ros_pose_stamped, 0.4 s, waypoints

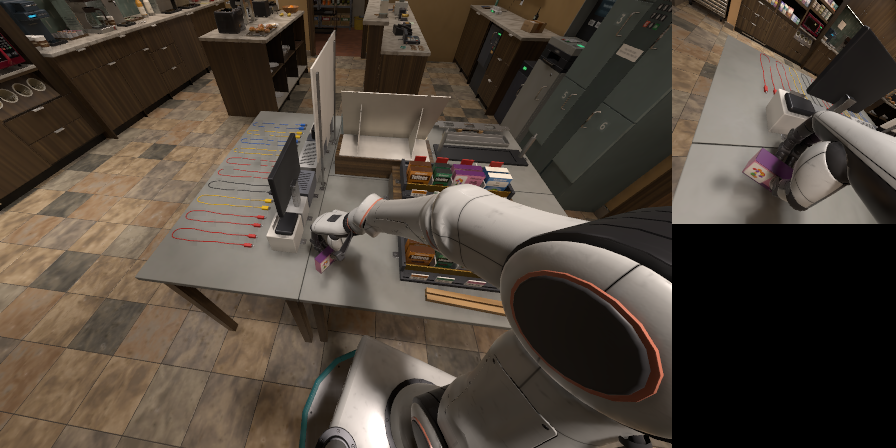R 376 385 60, -1 0 -100, 26 97 0, 22, tips 22 44 176, 34 88 178, 8 88 177, -14 57 85, -30 57 76. Base. Camera 10 189 712, 58 26 -77, 41 -91 0
pose: {position: {x: 0.3763, y: 0.3853, z: 0.0600}, orientation: {x: -0.130, y: -0.992, z: 0.002, w: 0.004}}
gripper: {position: 0.0225}
thumb: {thumb_x: 0.0216, thumb_y: 0.0441, thumb_z: 0.1762}
index: {index_x: 0.0335, index_y: 0.0881, index_z: 0.1779}
middle: {middle_x: 0.0083, middle_y: 0.0875, middle_z: 0.1774}
ring: {ring_x: -0.0135, ring_y: 0.0572, ring_z: 0.0850}
little: {little_x: -0.0302, little_y: 0.0575, little_z: 0.0764}
base: {forward: 0.0000, left: 0.0000, turn_left: 0.000}

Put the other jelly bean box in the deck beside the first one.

pose: {position: {x: 0.3776, y: 0.3836, z: 0.0871}, orientation: {x: -0.136, y: -0.991, z: 0.002, w: 0.004}}
gripper: {position: 0.0077}
thumb: {thumb_x: 0.0234, thumb_y: 0.0626, thumb_z: 0.1707}
index: {index_x: 0.0318, index_y: 0.0783, index_z: 0.1750}
middle: {middle_x: 0.0079, middle_y: 0.0780, middle_z: 0.1736}
ring: {ring_x: -0.0145, ring_y: 0.0584, ring_z: 0.0803}
little: {little_x: -0.0301, little_y: 0.0583, little_z: 0.0737}
base: {forward: 0.0000, left: 0.0002, turn_left: 0.000}
